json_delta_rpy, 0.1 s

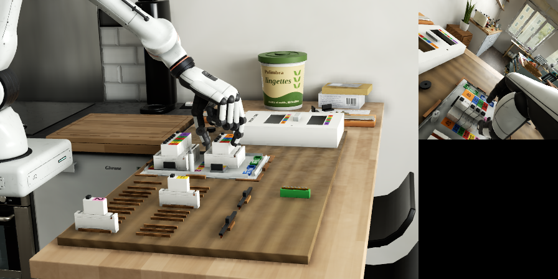R 639 90 100, 1 1 -100, 100 -1 1, 32, tips 21 29 176, 21 103 178, 9 62 99, -14 58 89, -30 56 80. Base. Camera 1034 -1577 544, -24 94 -25, 97 24 -4

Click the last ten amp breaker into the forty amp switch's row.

{"arm": {"position": {"x": -3.1, "y": -24.3, "z": 1.6}, "grip": 0.25, "middle": {"middle_x": 0.0, "middle_y": -1.3, "middle_z": 4.3}, "ring": {"ring_x": 0.1, "ring_y": -0.8, "ring_z": 1.4}, "little": {"little_x": 0.5, "little_y": -1.0, "little_z": 0.9}}}
